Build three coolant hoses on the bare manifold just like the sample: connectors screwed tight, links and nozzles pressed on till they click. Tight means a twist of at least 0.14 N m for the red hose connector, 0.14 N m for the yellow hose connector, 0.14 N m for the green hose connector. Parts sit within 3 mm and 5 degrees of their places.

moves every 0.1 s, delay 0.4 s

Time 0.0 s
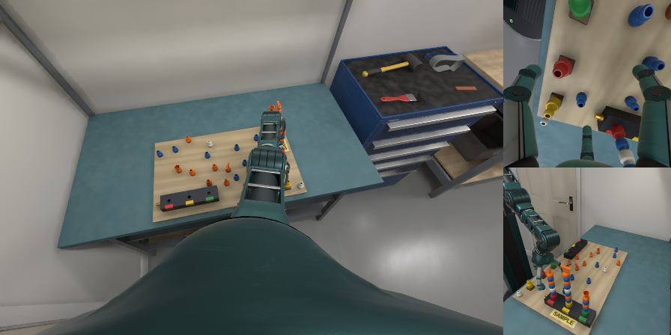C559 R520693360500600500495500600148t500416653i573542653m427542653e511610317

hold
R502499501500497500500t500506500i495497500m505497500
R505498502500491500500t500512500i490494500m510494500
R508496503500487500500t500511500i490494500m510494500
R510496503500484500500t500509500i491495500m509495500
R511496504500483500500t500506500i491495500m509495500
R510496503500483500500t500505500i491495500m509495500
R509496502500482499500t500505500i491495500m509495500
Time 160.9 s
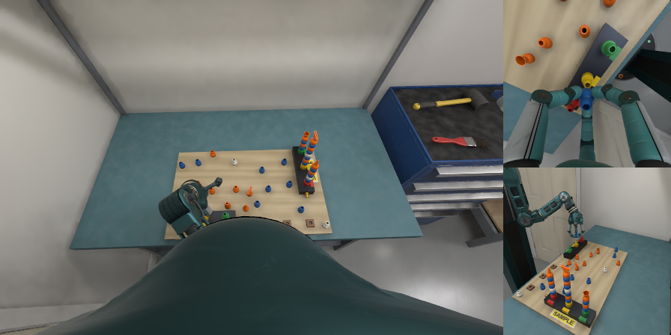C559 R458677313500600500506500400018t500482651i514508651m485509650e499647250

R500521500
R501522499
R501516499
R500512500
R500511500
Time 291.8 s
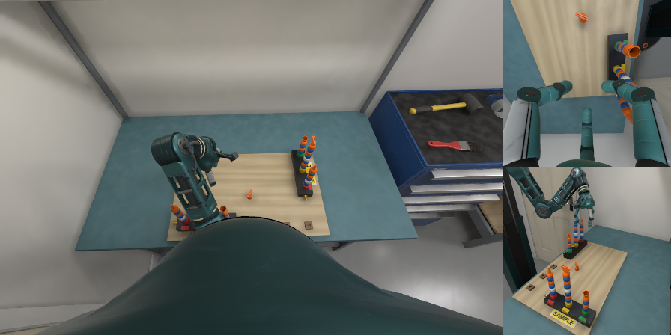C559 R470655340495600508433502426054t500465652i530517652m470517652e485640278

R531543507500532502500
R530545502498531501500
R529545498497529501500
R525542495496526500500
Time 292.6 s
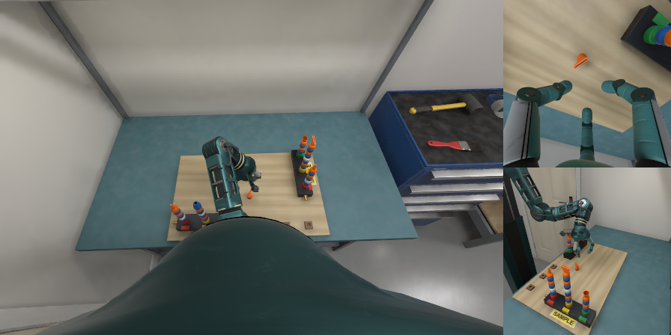C559 R496689346498600508400497509054t500465652i530517652m470517652e494641279

R502508493497501499500
R501503496498500500500
hold
R500500500
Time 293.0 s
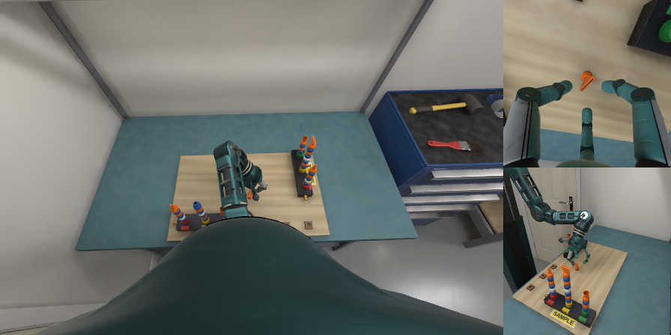C559 R500698343500600502403499525054t500465652i530517652m470517652e495640281

hold
R500504500t500502500i499499500m502499500
R500521500t500508500i494497500m507496500
R500536500t500511500i491495500m510494500
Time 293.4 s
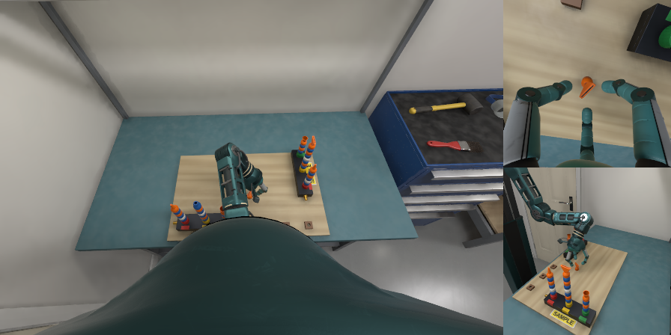C559 R500699342500600500403500526054t500465652i530517652m470517652e495640281

R499533500t500511500i491495500m510494500
R500519501t500512500i491495500m510494500
R500508501t500505500i491495500m504498500
Rt500504500i497498500m504498500
Rt500501500i501500500m501500500
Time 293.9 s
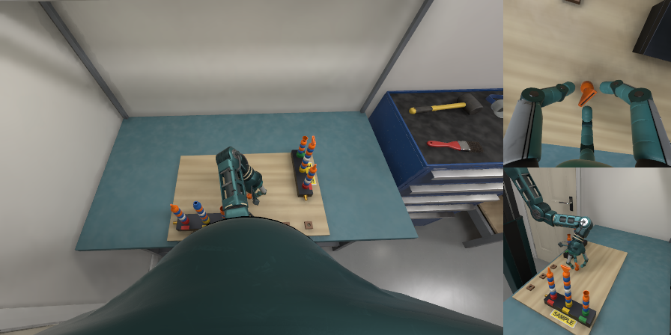C559 R500708342500600500403500526038t500473652i524514652m477513652e495639283

Rt500512495i487492493m515491492
Rt500523488i473484482m528484481
Rt500530482i465480473m534480472
Rt500528482m533481473
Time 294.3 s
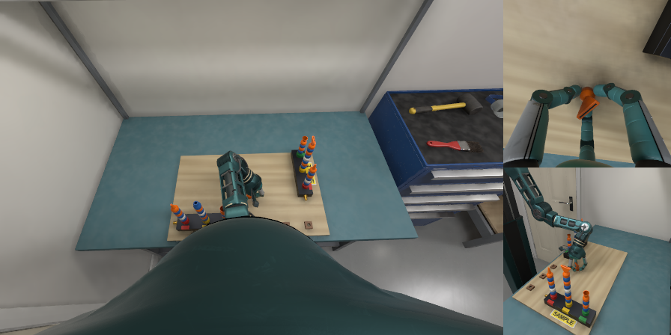C559 R500711343500600501403500526023t500481652i518510652m483510652e495639284

Rt500526484i469482476m530482476
hold
R499501499t500526484i468481476m531482475
R499494499i468481475m532481474
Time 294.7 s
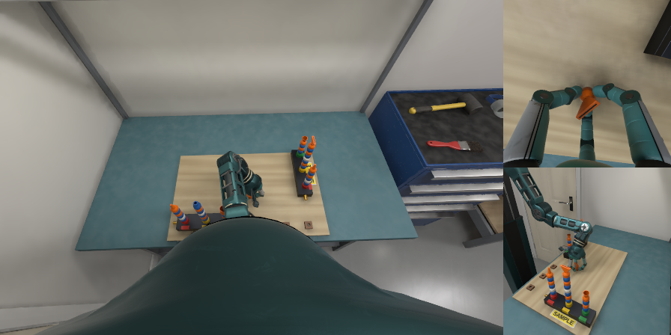C559 R500711343500600500403500526018t500483651i516509651m486508651e495639284

R499485499
R499476499500496500500
R498471496500491500500
R495464494500484500500
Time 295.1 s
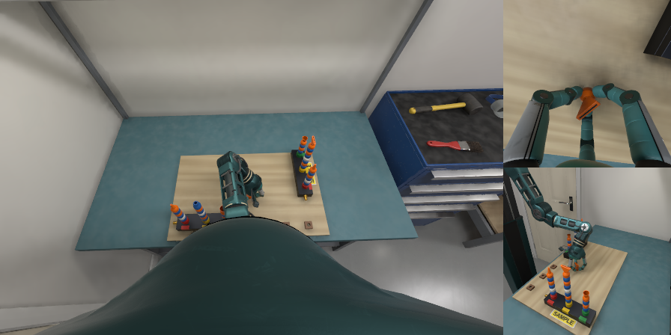C559 R500711342500600500403500525018t500483651i516509651m486508651e495639283

R492459492500477500500
R490456492500473500500
R488457491499471499500
R486459490499470499500
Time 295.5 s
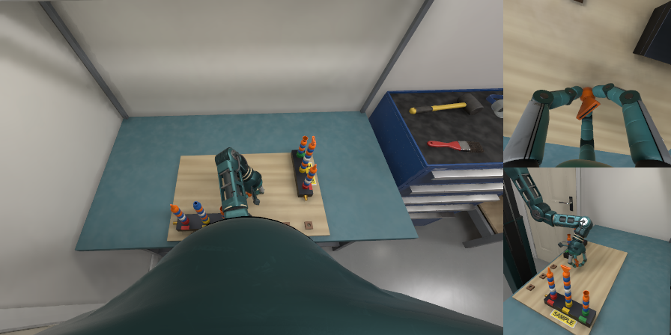C559 R500701341500600501402500517018t500483651i516509651m486508651e495641278

R484461489500468500500
R482464487500466500500
R479466486499465500500
R476468484499464500500
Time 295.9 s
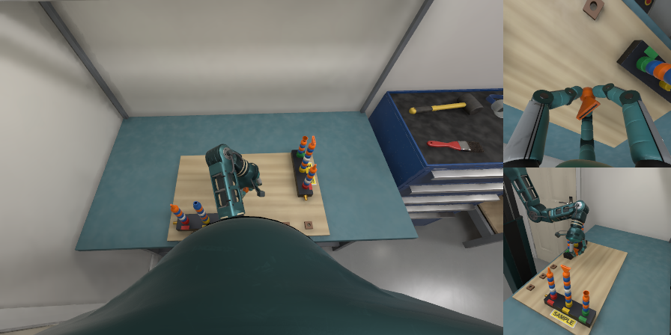C559 R495683338500600500402500479018t500483651i516509651m486508651e495643272

R474470483500464501500
R471472482500463500500
R467473480499462500500
R464475478499461500500
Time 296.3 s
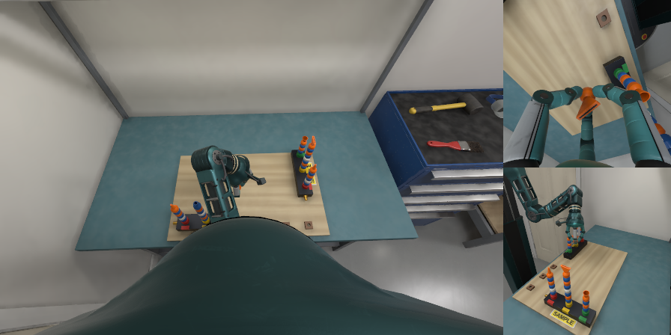C559 R487668333500600500423500436018t500483651i516509651m486508651e493644268

R462477477500461501500
R462479479501464502500
R464482482502468502500
R474489486501477501500
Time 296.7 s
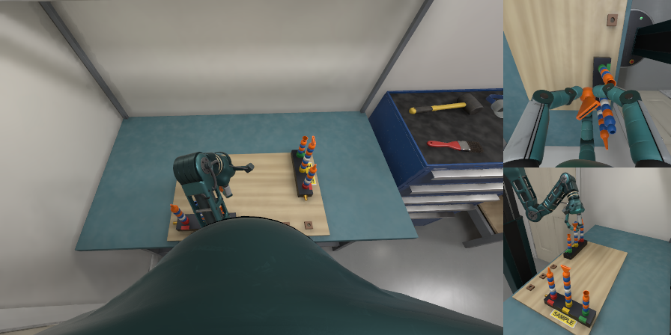C559 R475656325501600500466501406018t500483651i516509651m486508651e491645266

R485496490500486501500
R496503493498494500500
R502507494497498499500
hold
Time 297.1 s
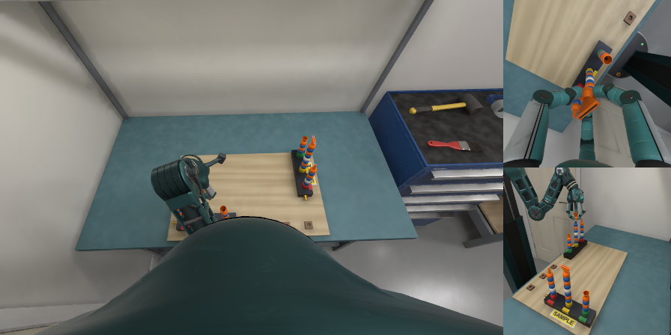C559 R460648316499600503515503401018t500483651i516509651m486508651e487644266

R501502499
hold
Ri468480475m531481475
R500502500t500527483i467480473m532480473
